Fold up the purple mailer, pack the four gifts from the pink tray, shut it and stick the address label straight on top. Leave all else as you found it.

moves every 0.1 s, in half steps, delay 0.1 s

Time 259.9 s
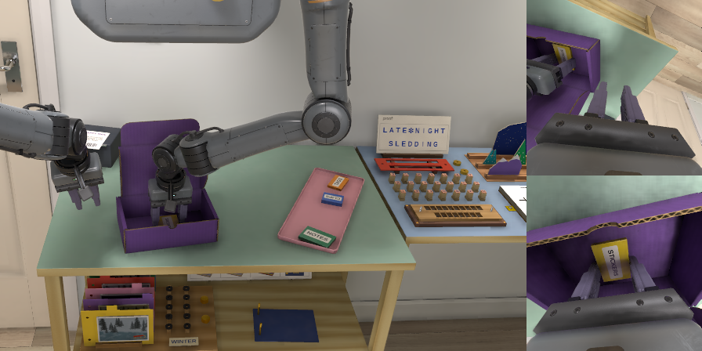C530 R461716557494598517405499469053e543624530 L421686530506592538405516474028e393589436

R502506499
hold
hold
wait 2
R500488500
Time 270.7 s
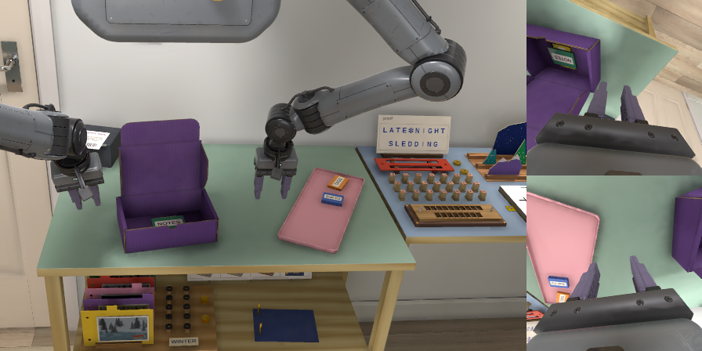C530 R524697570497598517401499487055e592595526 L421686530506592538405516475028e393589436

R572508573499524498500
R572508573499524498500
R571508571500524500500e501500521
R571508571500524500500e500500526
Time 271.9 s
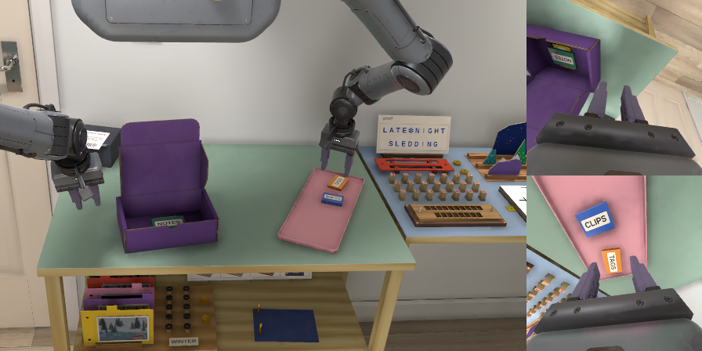C530 R571704618506599515409499541055e587599543 L421686530506592538405516474028e393588436

R520528521502506499500
R509524506
R503516501
R501508502
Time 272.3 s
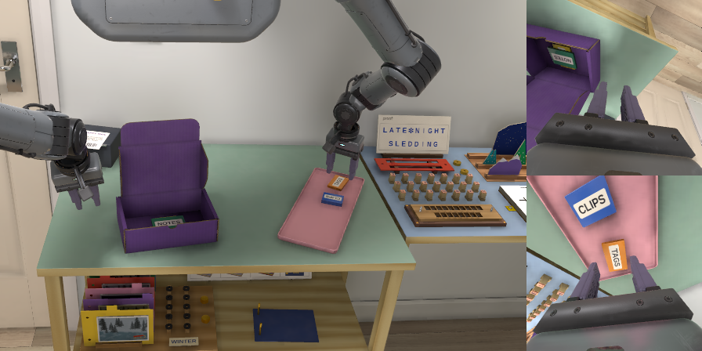C530 R573709621507599516410499543055e585601546 L421686530506593538405516474028e393588436

hold
hold
hold
R498506501500500500503
R498514501
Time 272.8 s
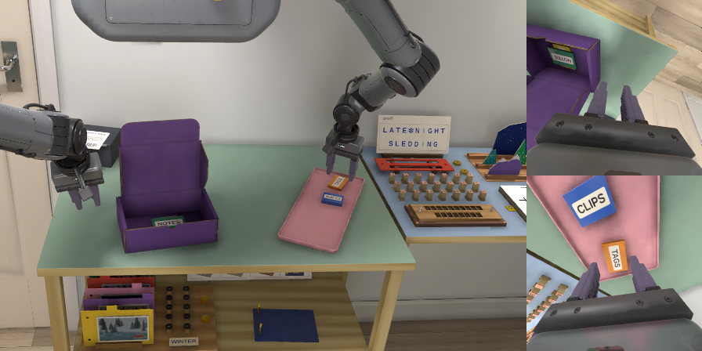C530 R573710621507598516410499543055e584601546 L421686530506592538405516474028e393588436

R497524502
R497530502500500500497
R498524504
R499516503500500500497
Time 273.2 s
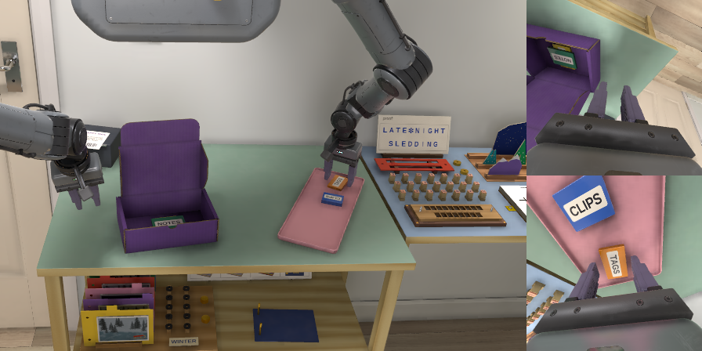C530 R573715622507598516410499543058e581604547 L421686530506592538405516474028e393588436

R500508500
hold
R500500500500500500497
R501500502500500500497
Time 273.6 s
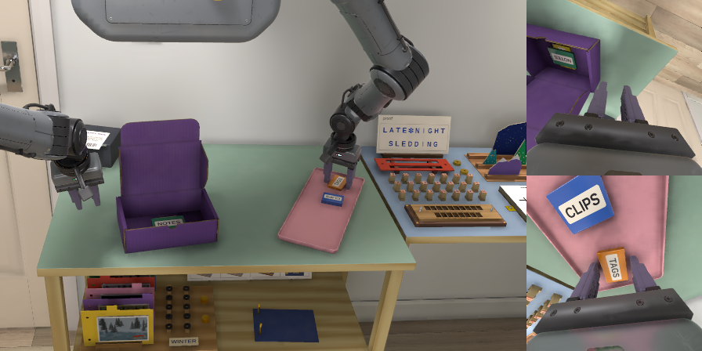C530 R573717622507599516410499543055e580605548 L421686530506592538405516474028e393588436

hold
hold
R499500498500500500497
hold
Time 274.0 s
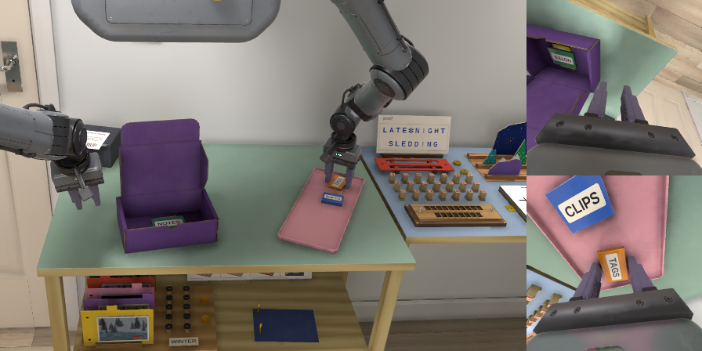C530 R573717622507599516410499543052e580605548 L421686530506592538405516474028e393588436

R500500500500500500497
hold
hold
R500500500500500500497
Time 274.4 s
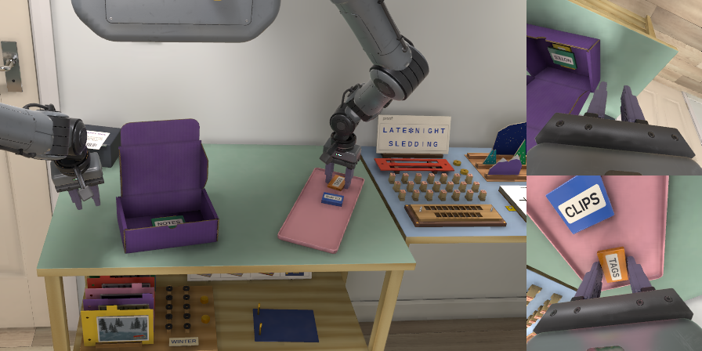C530 R573717622507599516410499543046e580605548 L421686530506592538405516474028e393588436

hold
R500500500500500500497
hold
hold
R500500500500500500497
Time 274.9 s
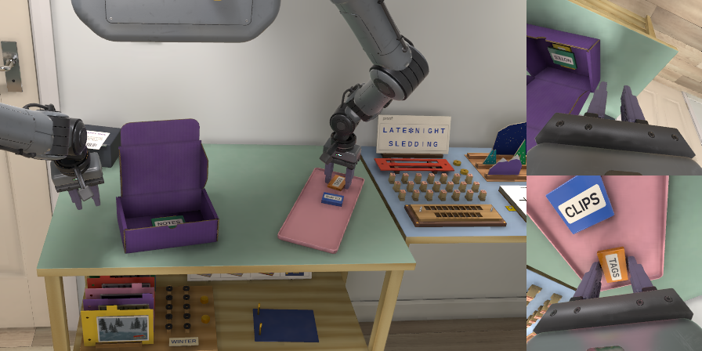C530 R573717622507599516410499543043e580605548 L421686530506592538405516474028e393588436

hold
R500500500500500500497
hold
hold
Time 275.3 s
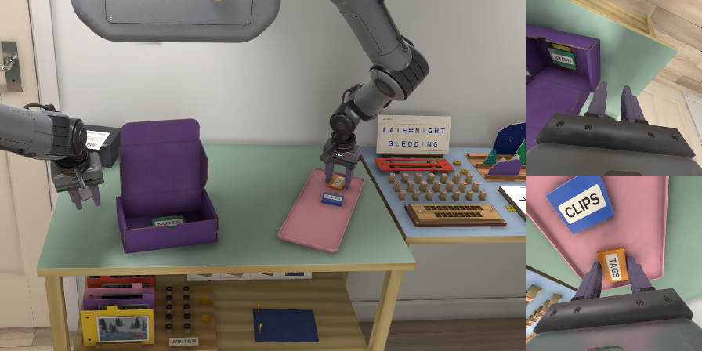C530 R573717622507599516410499543046e580605548 L421686530506592538405516474028e393588436

R500500500500500500497
hold
hold
R500498500500500500496
hold
